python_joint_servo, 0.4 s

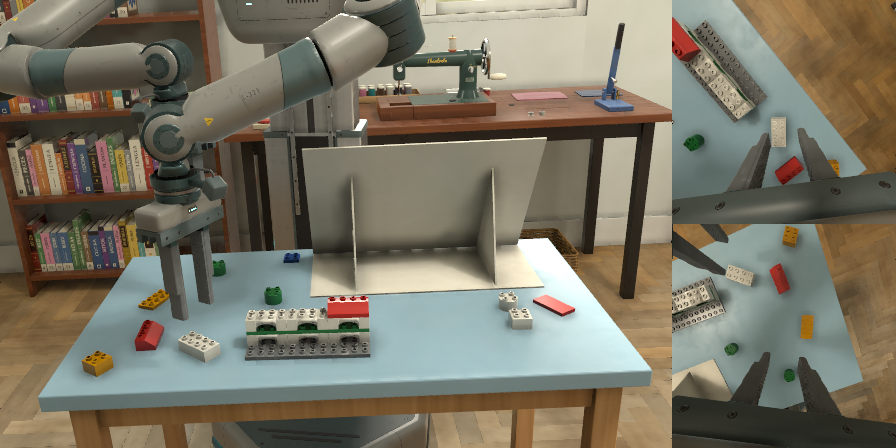R joints 57 36 -86 126 -121 93 109, 420 -128 164, 0 0 -100, -34 -94 0, 46. L joints 72 3 -103 68 77 -70 -43, 626 -48 97, 0 0 -100, 93 -37 0, 46. Torso joints 845. Base. Camera 1476 335 557, -92 -17 -36, -17 98 -5
right.servo_j([0.994, 0.624, -1.498, 2.205, -2.113, 1.624, 1.898])
right.gripper.move(0.046)
left.servo_j([1.252, 0.061, -1.804, 1.181, 1.350, -1.225, -0.749])
left.gripper.move(0.046)
torso.move(0.845)
base.move(0.000, 0.000, 0.000)

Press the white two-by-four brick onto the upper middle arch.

right.servo_j([0.995, 0.629, -1.497, 2.208, -2.108, 1.628, 1.898])
left.servo_j([1.191, 0.022, -1.847, 1.129, 1.318, -1.166, -0.872])
base.move(0.000, 0.000, -0.001)
